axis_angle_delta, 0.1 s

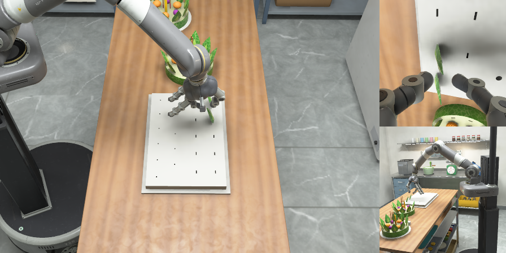R 641 -362 124, 25 12 -96, -90 39 -19, 25, tips 0 -25 176, 30 123 159, 0 23 178, -30 122 160. Base. Camera 183 -1234 1293, 25 55 -80, 92 -40 1

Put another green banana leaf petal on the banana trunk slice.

position: 0.6 -0.2 -2.3; rotation: -0.47 0.45 -0.76 0.2; gripper: 2.6; thumb: 0.0 0.0 0.0; index: 0.0 0.3 -0.3; middle: 0.0 0.0 0.0; ring: 0.0 0.4 -0.4
